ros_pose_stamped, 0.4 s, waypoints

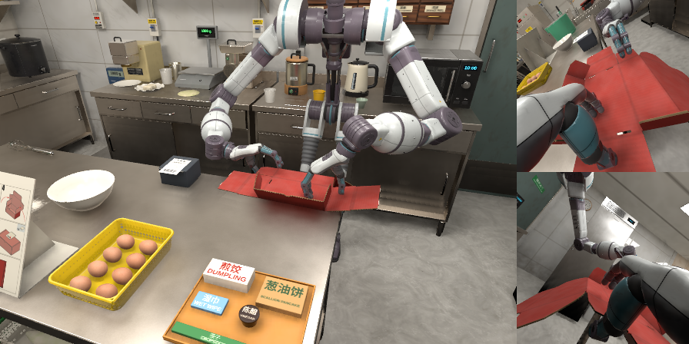R 506 -156 811, 2 71 -71, 2 71 71, 86, tips 21 5 153, 30 111 155, 6 112 154. L 634 91 829, -2 13 -99, -24 96 13, 87, tips 21 -4 153, 30 -112 154, 6 -112 154. Base. Camera 1638 207 1464, -82 -30 -49, -33 94 -2
right_pose: {position: {x: 0.5062, y: -0.1559, z: 0.8110}, orientation: {x: 0.015, y: 0.924, z: 0.382, w: 0.003}}
right_gripper: {position: 0.0865}
right_thumb: {thumb_x: 0.0212, thumb_y: 0.0046, thumb_z: 0.1533}
right_index: {index_x: 0.0296, index_y: 0.1114, index_z: 0.1548}
right_middle: {middle_x: 0.0059, middle_y: 0.1117, middle_z: 0.1543}
left_pose: {position: {x: 0.6335, y: 0.0911, z: 0.8294}, orientation: {x: 0.122, y: -0.990, z: -0.064, w: 0.003}}
left_gripper: {position: 0.0873}
left_thumb: {thumb_x: 0.0214, thumb_y: -0.0040, thumb_z: 0.1534}
left_index: {index_x: 0.0303, index_y: -0.1119, index_z: 0.1543}
left_middle: {middle_x: 0.0056, middle_y: -0.1117, middle_z: 0.1544}
base: {forward: 0.0000, left: 0.0000, turn_left: 0.000}

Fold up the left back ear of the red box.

right_pose: {position: {x: 0.5058, y: -0.1493, z: 0.8523}, orientation: {x: 0.015, y: 0.924, z: 0.382, w: 0.002}}
right_gripper: {position: 0.0868}
right_thumb: {thumb_x: 0.0214, thumb_y: 0.0048, thumb_z: 0.1532}
right_index: {index_x: 0.0296, index_y: 0.1106, index_z: 0.1548}
right_middle: {middle_x: 0.0058, middle_y: 0.1110, middle_z: 0.1543}
left_pose: {position: {x: 0.6329, y: 0.0928, z: 0.8202}, orientation: {x: 0.122, y: -0.989, z: -0.079, w: 0.009}}
left_gripper: {position: 0.0909}
left_thumb: {thumb_x: 0.0218, thumb_y: -0.0045, thumb_z: 0.1535}
left_index: {index_x: 0.0300, index_y: -0.1120, index_z: 0.1543}
left_middle: {middle_x: 0.0056, middle_y: -0.1176, middle_z: 0.1554}
base: {forward: -0.0001, left: 0.0000, turn_left: 0.000}
